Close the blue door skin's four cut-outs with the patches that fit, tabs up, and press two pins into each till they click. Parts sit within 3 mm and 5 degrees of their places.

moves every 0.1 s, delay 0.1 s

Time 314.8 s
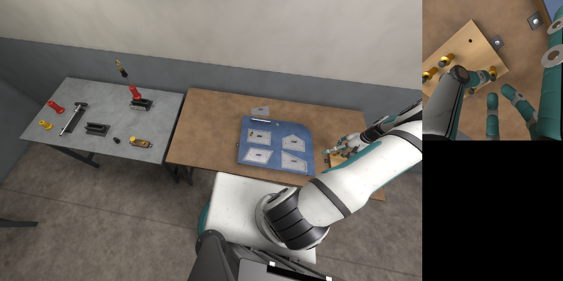C564 R680709329499600500520501598025t500480647i607465634m513517647r488517646l387463629e619572290

R498522500
R499511500
R499505499
R499501499
hold
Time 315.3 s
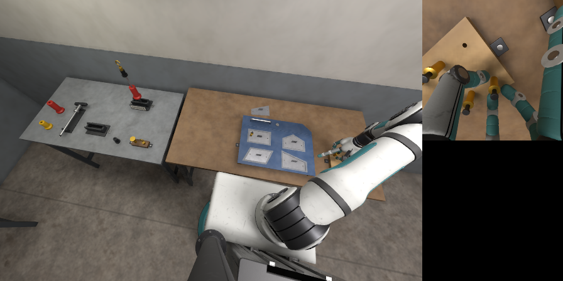C564 R681718329500600500520500598025t500480647i607465634m513517647r488517646l387463629e623580292

hold
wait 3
R497498500
hold
hold
hold
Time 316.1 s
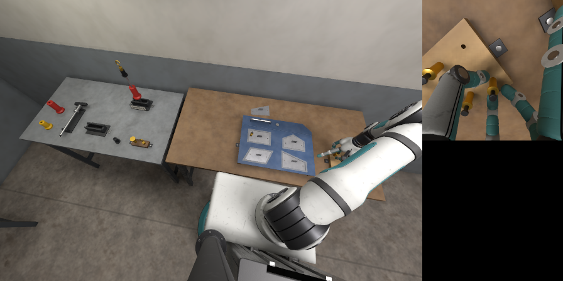C564 R680718329500600500520500598025t500480647i607465634m513517647r488517646l387463629e622580292

R499500500t500503500i505498495m497497500r502498500
R499501500t500505500m496496500r503496500
Rt500505500m496495500
Rt500505500m496495499r503496500
Rt500505500m497495499r503496500
R499499499t500505500m497495500r503496500
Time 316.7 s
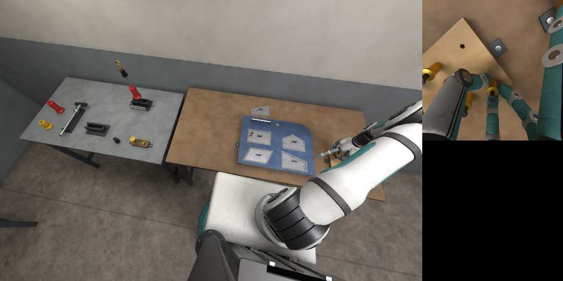C564 R680719329500600500520500598014t500485647i608465633m508512647r491513647l387463629e623580292

Rt500502500m500499500r503495500
Rt500513492i503499497m493490493r507490493l503501502
Rt500525481i501500499m486481483r514481484l505501504
Rt500533471i498501502m481475475r518475475l506502505
Rt500531473i496501503l506502505
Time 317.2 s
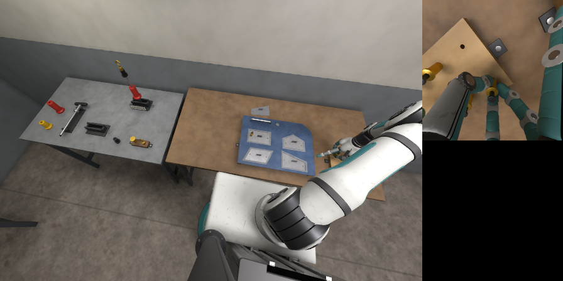C564 R680719329500600500520500598007t500489646i608465634m507509646r493510647l390464631e623581292

Rt500530474i495501503l506502505
R499497499t500529475i496501503l506502504
R499489499i494502504l506502504
R498479499i494502504m481477476l506502504
R490468499i496501503r518475476l506502504
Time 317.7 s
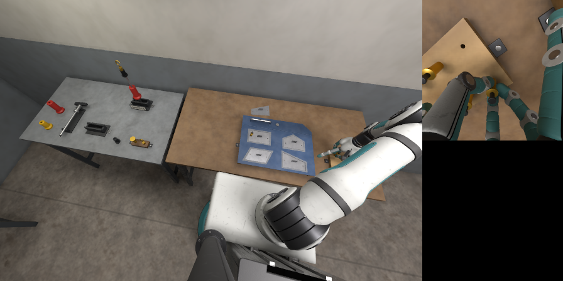C564 R680717329500600500520500598006t500490645i601467639m507508646r493510646l399467638e622579291

R478464500i496501502m481477477l506502503
R463470500i498501501l506502503
R451480500i500500499l505501503
R445489500i498501501l503501502
R444495500t500529476i497501502l503501502
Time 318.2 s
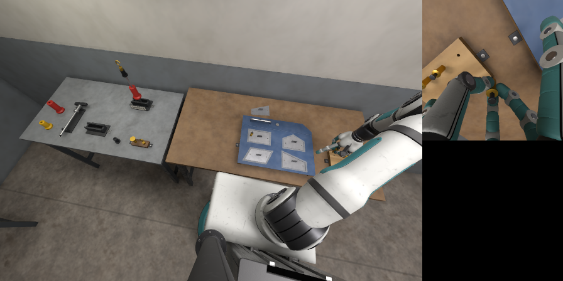C564 R666703329500600500520500598006t500490645i595469642m507508646r493510646l407470642e612563290

R443499499i495502502r519475475l503501502
R443499499
R443499499
R444499500i498500501
R444499500
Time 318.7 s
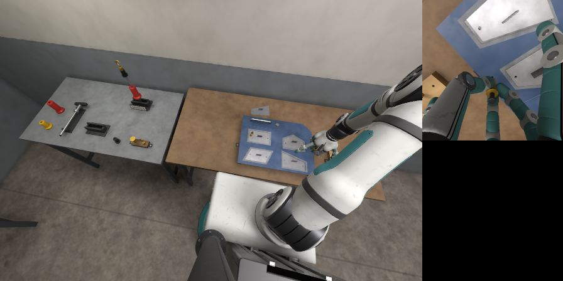C564 R636702330501600500520500598006t500490645i590471644m507508646r493510646l410471645e599552293

R444499500
R444499499
R444499499m480478477
R444500499
R444500500
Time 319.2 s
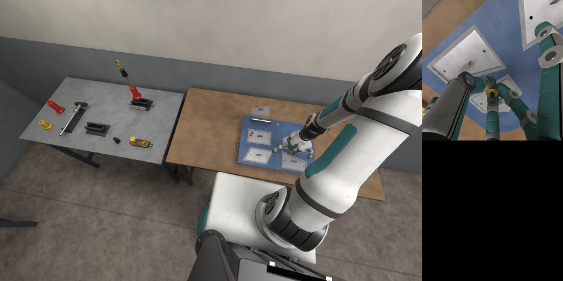C564 R606702331501600499520500598006t500490645i589471645m507508646r493510646l411471645e584546296

R444499500
R444499500
R444500499
R445502499
R450505500
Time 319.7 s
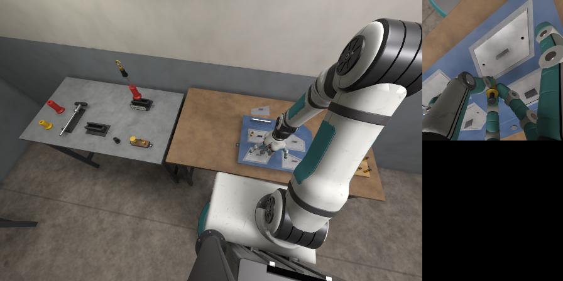C564 R576702331501600500520500598006t500490645i589471645m506509646r493510646l411471645e568543299

R458510500
R475514499
R491515500
R500511500
R501506499t500528477m479478477r519474474
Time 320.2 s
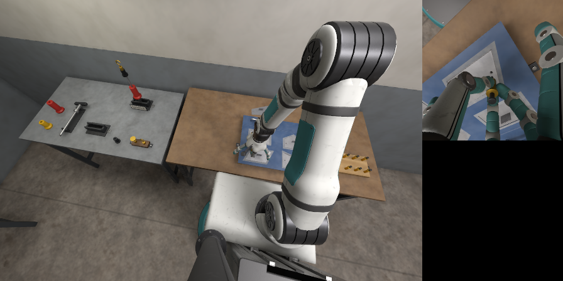C564 R559708331501600499520500598006t500490645i589471645m506509646r493510646l411471645e557547305

R501502498
hold
hold
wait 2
R502500499
hold
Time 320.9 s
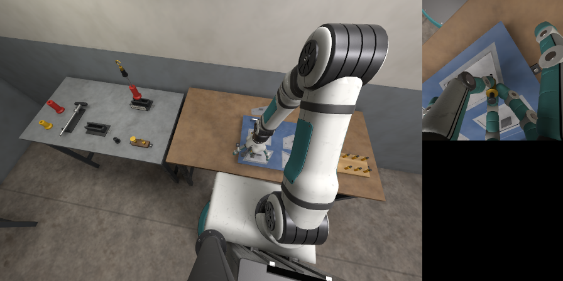C564 R558710331500600500520500598006t500490645i589471645m506509646r493510646l411471645e557548307

R502499499
hold
hold
Rm479478476r520474473
R501501499
R501503499
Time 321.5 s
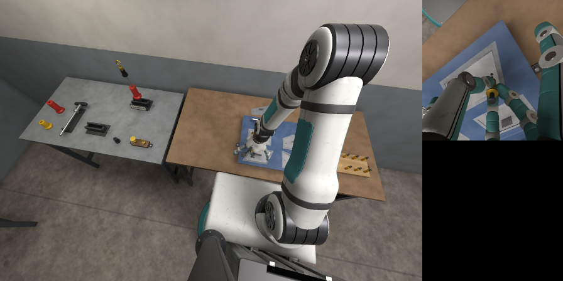C564 R559710332500600500520500598006t500490645i589471645m506509646r493510646l411471645e558548307

R501504499
R501504498
R501504498
R501505499
R501505500
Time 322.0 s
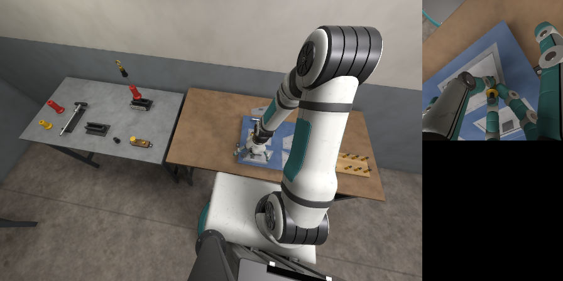C564 R559712331500600500520500598006t500490645i589471645m506509646r493510646l411471645e558550309

R501505499
R501505499t500527478
R501506499
R501506499
R501507499
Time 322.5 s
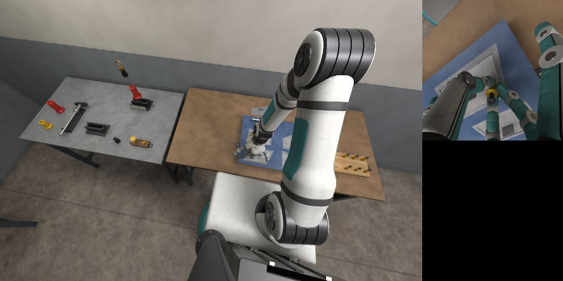C564 R559715332500600500520500598006t500490645i589471645m506508645r493510646l411471645e558552311

R501509499
R501508499
R501507499t500531474m483477478r517476478
hold
hold
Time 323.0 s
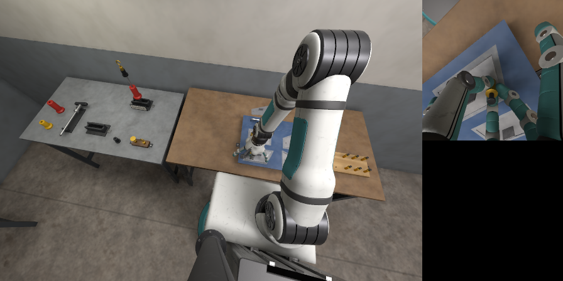C564 R559716332500600500520500598005t500489645i589471645m506507645r493509645l411471645e558553313

R501504499t500517489m490488490r510487490
R501501499t500499500m499500500r501500500
R502501499m500501500r500501500
R501501499
R501501499t500500499r500500499
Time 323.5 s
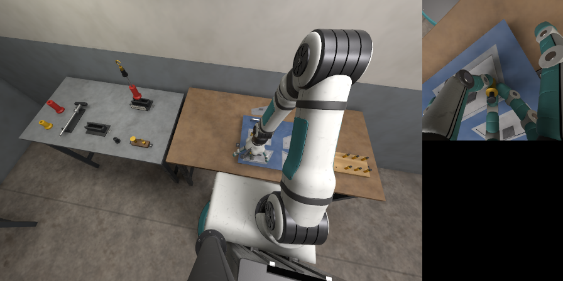C564 R559716331500600500520500598010t500487646i589471645m508509646r492511646l411471645e558553312

R501498499m500501499r499501499
R501490499t500496500i502500499m502504500r497504500l498500499
R502479499t500493500i512496493m504507500r496505501l488496493
R506467498t500492501i513496492m504507501l485495491
R512460496t500495501i513496492r498503501l485495490
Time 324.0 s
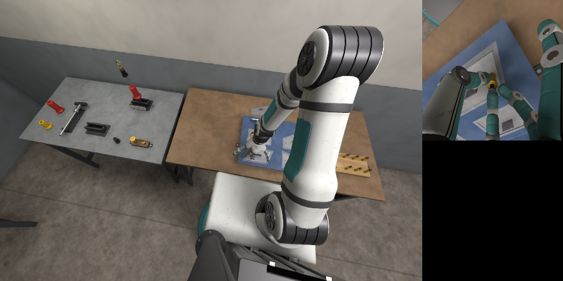C564 R559710331500600500520500598020t500481646i595469642m511514645r489515646l405469642e558550308

R528464494t500499501i511497492m501502501l488496491
R543474493t500501500i509497493l491497493
R553486492500500500500i508498494l494498495
R556494491t500501500l497499497
R557498490i503499497
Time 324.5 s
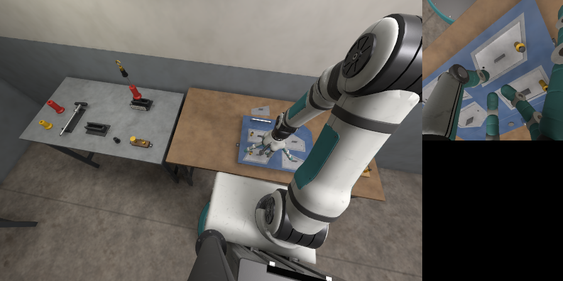C564 R579696328500600500520500598026t500479646i611464631m512517647r488517647l388464630e567539293

R557499490l497499497
R557500490l496499496
R557501490l496499496
R556501490
R556500490
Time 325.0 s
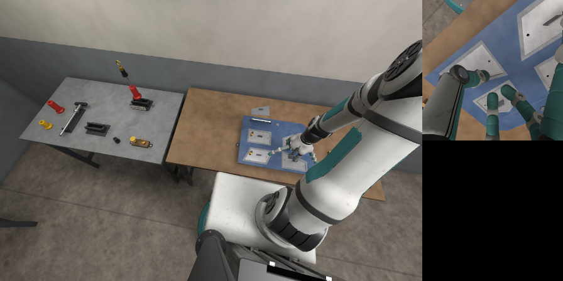C564 R608696323499600500520500598025t500479647i612464629m512517647r488517647l390464631e582540289

R557500491l496499496
R557500491
R556500491
R555500490
R555500490
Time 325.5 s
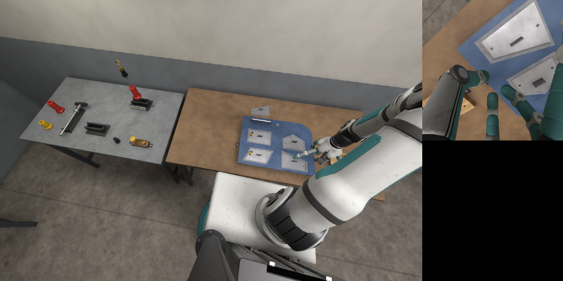C564 R638696318499600500520500598025t500479647i612464629m512517647r488517647l389464631e597545285

R556499490
R555499491
R555500491
R555502491
R554505491
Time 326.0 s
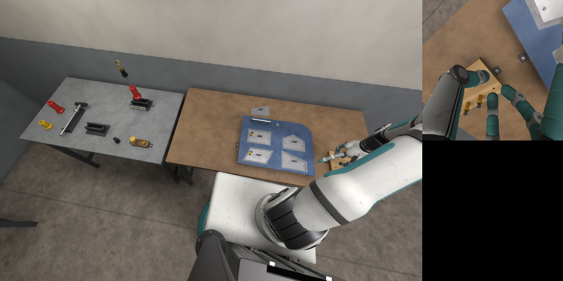C564 R668696313499600500520500598025t500479647i612464629m512517647r488517647l389464631e610554281

R549515491
R542526492
R526535495
R511539498
R501533499
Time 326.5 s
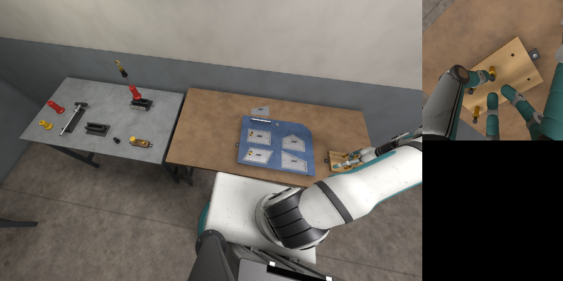C564 R689709310499600500520500598025t500479647i612464629m512517647r488517647l389464631e624571280

R498522500
R498511500
R499505500
R499501499
hold
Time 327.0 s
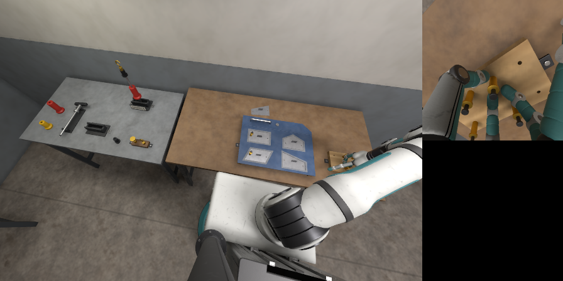C564 R689718310500600500520500598025t500479647i612464629m512517647r488517647l389464631e628579281

hold
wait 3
R497499500
hold
hold
hold
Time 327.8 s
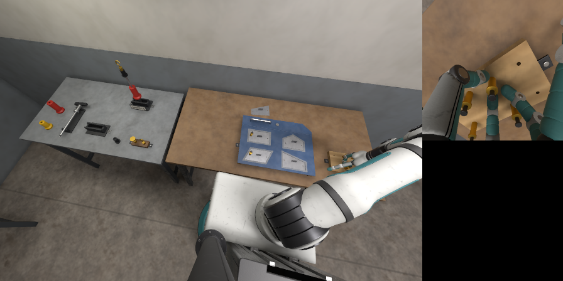C564 R689718310500600500520500598025t500479647i612464629m512517647r488517647l389464631e628579281

R499499499t500503500m498498500r502497500l498499498
R499500499t500505500m497496500r503496500
Rt500505500m497496500r503496500
Rt500505500m497496500r503496500
Rt500505500m497496500r503496500
Rt500505500m497495500r503495500
Rt500505500m497495500r503495500
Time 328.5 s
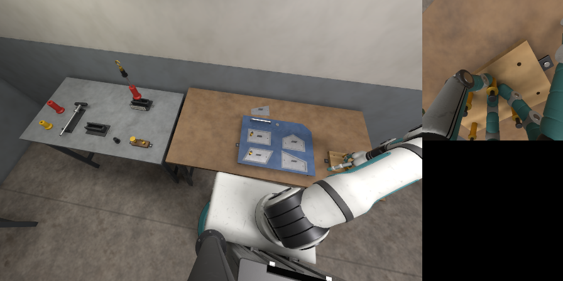C564 R689719310500600500520500598013t500486647i612464629m509512647r492512647l388464630e628579281

Rt500502499m499498499r501498499
Rt500515490i499500501m492489491r508489491l501500501
Rt500527479i497501503m485480482r515479481l503501503
Rt500534471i495502504m481475475r519474474l506502505
R499499499t500532472i494502505m482476476r519474475l508503506
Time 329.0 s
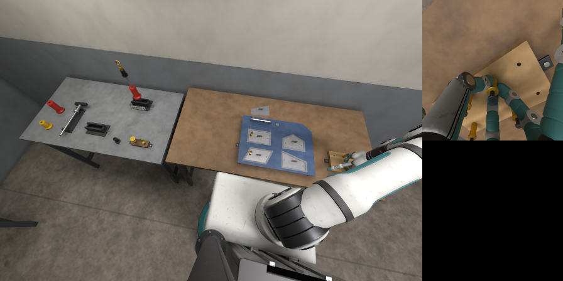C564 R689719310500600500520500598007t500489646i611464630m507509646r493510647l389464631e628579281

R499497499t500531473i494502505m482476477l507502505
R499489499t500531474i494502505l506502505
R497479500i494502504l506502504
R488472504i494502504l506502504
R476470510i493502504m481477477
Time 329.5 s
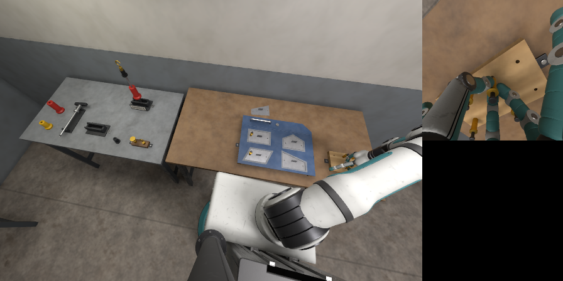C564 R689715310500600500520500598006t500490645i603467637m507509646r493510647l399467639e626576281

R462476516i494502504l505501503
R453486520i494502503
R449494522i495502503l504501502
R449497522i495501503
R448498522
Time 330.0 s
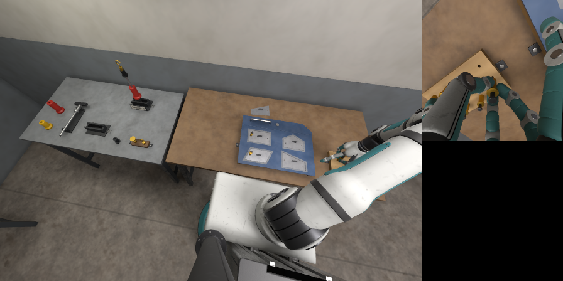C564 R669705319500600500520500598006t500490645i594470642m507509646r493510647l406469643e615562285

R448499522t500530475i496501502l502501501
R448499522
R449499521
R449499521
R449499522
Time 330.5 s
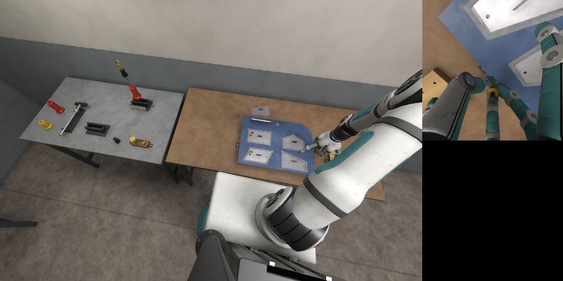C564 R642705331501600500520500598006t500490645i589471645m507509646r493510647l409470645e603556294

R449499522
R449499522
R449499522
R449499522m480477477r520474474l501501500
R449499521
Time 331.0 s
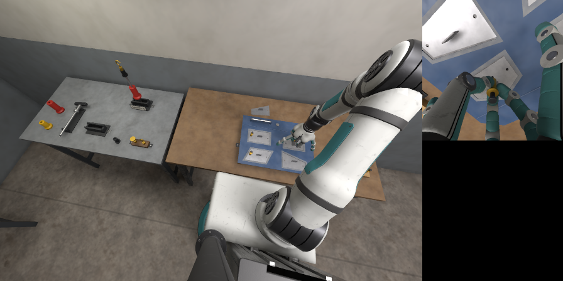C564 R615705344501600500520500598006t500490645i589471645m507509646r493510647l409470645e588553302

R450499521
R454500519
R460502517
R475507510
R490512504
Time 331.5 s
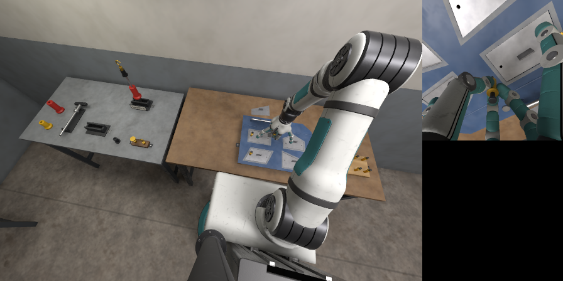C564 R590705355501600500520500598006t500490645i589471645m507509646r493510647l410471645e575553309

R499510500
R501505499
R501501499
hold
hold
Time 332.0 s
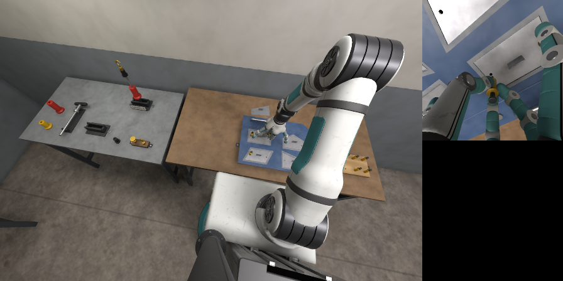C564 R587709356500600500520500598006t500490645i589471645m507509646r493510647l410471645e574556312

hold
hold
R501499498
R502500498
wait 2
Rt500529476m479478477r520473473l501500500
hold
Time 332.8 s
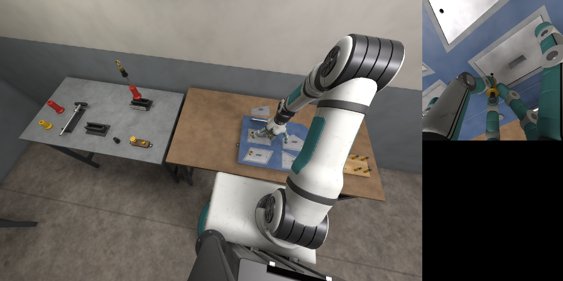C564 R588710356500600500520500598006t500490645i589471645m507509646r493510647l410471645e574556312

R501499499
R502501499
R502503499
R501504499
R500504499
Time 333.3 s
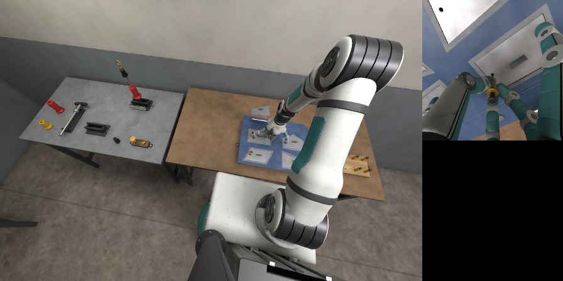C564 R588711356500600500520500598006t500490645i589471645m506509646r493510647l411471645e575557312

R500505499
R500505499
R501504499
R500505498
R500506498
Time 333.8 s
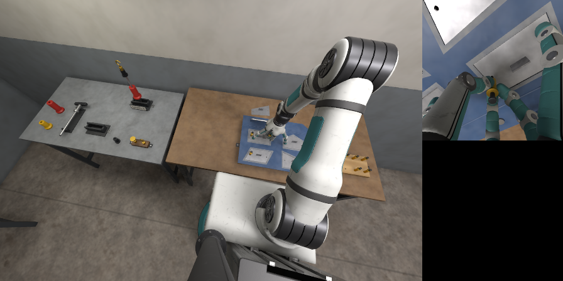C564 R588713356500600500520500598006t500490645i589471645m506509646r493510647l411471645e575559314

R500507499
R500507498r521474472
R500508498
R500509498
R501508498
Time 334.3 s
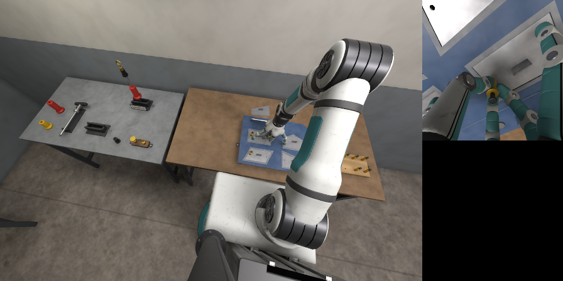C564 R588715357500600500520500598006t500490645i589471645m506509646r493510646l411471645e575560315

Rt500531474m483476477r519475477
hold
hold
R500503499t500517489m490487490r510486490
R500500499t500499500m499500500r500499500
Rm500501500r500500499
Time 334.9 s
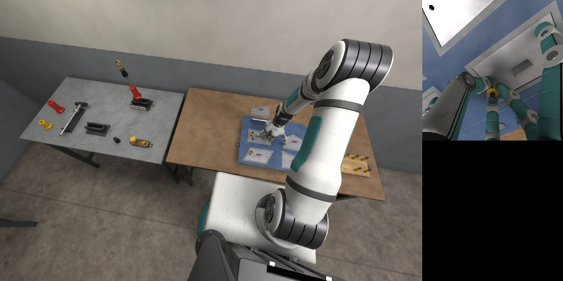C564 R588715357500600500520500598007t500489646i589471645m507509646r493510646l411471645e576561315

R501500498r500501500
Rt500501499m500501499
R500498498t500500499i502500499r500501499l498499499
R500491499t500495499i504499498m503504499r497504499l496499498
R501480499t500492500i514496492m504506500r496506499l486495493
R504468497t500492501i516495491m504507501r496506500l486495492
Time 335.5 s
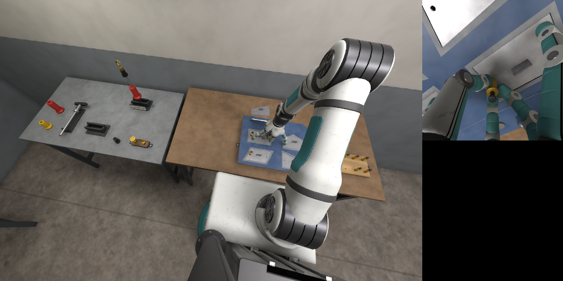C564 R588714356500600500520500598013t500486645i590471644m509512646r491512646l410471644e575559314

R510461495t500496501i513496492m502504501r498503501l487496492
R524465489i511496492m501501501l490497492
R538474484i507497494l491497493
R546485480i506498495r500499500
R549493479t500501500
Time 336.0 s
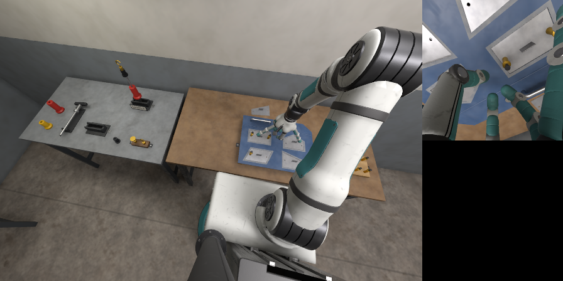C564 R598698352500600500520500598027t500479646i610464632m512517647r488517647l391465633e577548303

R549497478l498499498
R549499478
R549499478l499500499
R550499479
R549500479
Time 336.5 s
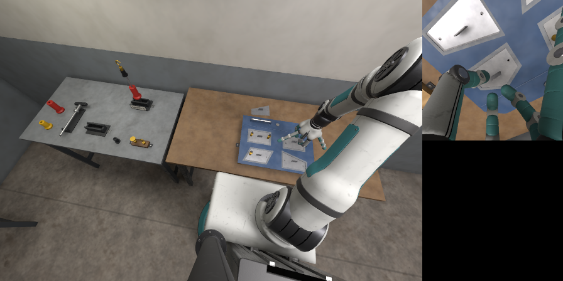C564 R623696341500600500520500598025t500480646i612464630m512517647r488517646l387463629e590548295

R549500479
R549499479
R548499478
R548500478
R549500479
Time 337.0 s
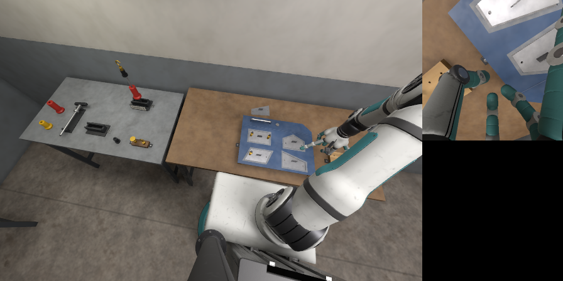C564 R650696330500600500520500598025t500480646i612464630m512517647r488517646l387464629e603552289

R549499479
R548499479
R548499479
R548500479
R548502479
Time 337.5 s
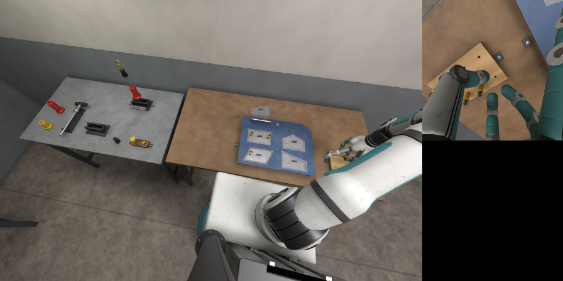C564 R676696318499600500520500598025t500480646i612464630m512517647r488517646l387464629e615560283

R546507479
R542517481
R535527484
R521535490
R507538496
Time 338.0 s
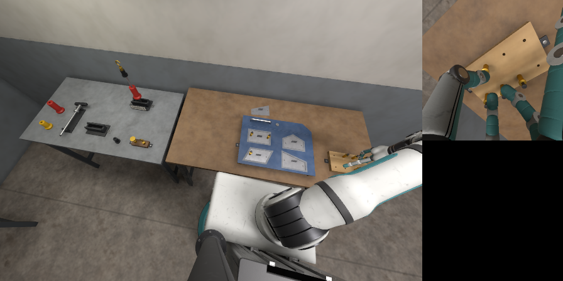C564 R699703308499600500520500598025t500480646i612464630m512517647r488517646l387464629e627575278

R500531499
R498520500
R499510500
R499505500
hold
